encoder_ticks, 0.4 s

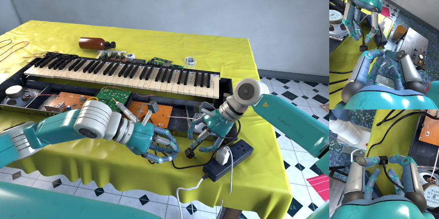R joints 72 71 -55 101 -59 78 -107, 458 -222 68, -17 54 -83, 83 -38 -41, 31, tips 0 -22 123, 22 0 123, 0 22 123, -22 0 123. L joints 69 15 -48 114 -127 63 -8, 375 -161 118, 15 -85 -50, -34 -52 79, 8, tips 0 11 123, 10 0 123, 0 -10 123, -10 0 123. Torso joints 250. Camera 36 -194 559, 74 13 -66, 18 -98 2
2870,2861,1423,3199,1373,2937,831,31,0,-22,123,22,0,123,0,22,123,-22,0,123,2836,2219,1498,3348,598,2768,1959,8,0,11,123,10,0,123,0,-10,123,-10,0,123,250

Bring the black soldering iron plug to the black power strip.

2949,2844,1376,3242,1264,2986,952,38,0,-29,123,28,0,123,0,28,123,-28,0,123,2836,2220,1498,3348,598,2768,1959,7,0,11,123,10,0,123,0,-11,123,-10,0,123,250
